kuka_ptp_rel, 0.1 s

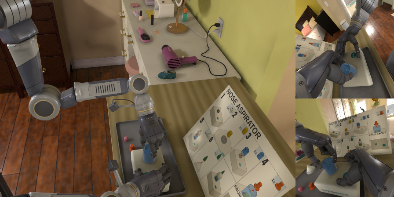R joints 13 -10 -18 72 97 -29 -54, 440 -15 88, 23 79 -57, 97 -14 20, 71, tips 15 4 124, 21 90 125, 4 89 125, -13 90 122, -22 83 110. L joints -41 17 43 79 25 -81 -76, 444 46 114, 1 0 -100, -28 96 0, 22, tips 26 -21 124, 14 -73 125, 7 -45 63, -10 -42 57, -22 -41 51. Torso joints 745. Base. Camera 311 -559 861, 16 75 -64, 98 -19 1

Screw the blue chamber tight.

R: GRIP(71.2)
L: PTP_REL {A1 0.02, A2 0.02, A3 -0.03, A4 0.08, A5 -0.01, A6 -0.09, A7 0.05}
L: GRIP(22.6)
L: SET_thumb({thumb_x 0.8, thumb_y 2.5, thumb_z 0.1})
L: SET_index({index_x 0.0, index_y -3.1, index_z 0.1})
